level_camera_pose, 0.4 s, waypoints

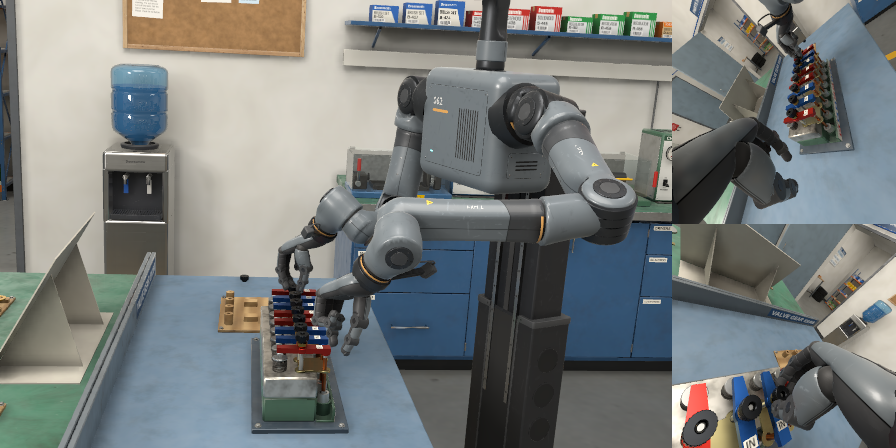R -64 541 1688, 0 100 0, -74 0 67, 17, tips 16 30 123, 25 64 124, 6 64 124, -13 42 57. L 30 502 1264, -13 98 -11, 66 0 -75, 13, tips 16 -26 123, 25 -67 125, 6 -43 74, -13 -40 67. Base. Camera 719, 1 23 97, 100 -5 0
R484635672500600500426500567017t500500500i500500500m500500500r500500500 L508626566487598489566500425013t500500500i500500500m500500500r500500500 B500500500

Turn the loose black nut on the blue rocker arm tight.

R484635672500600500424500565020t500499500i500502501m500502500r500499500
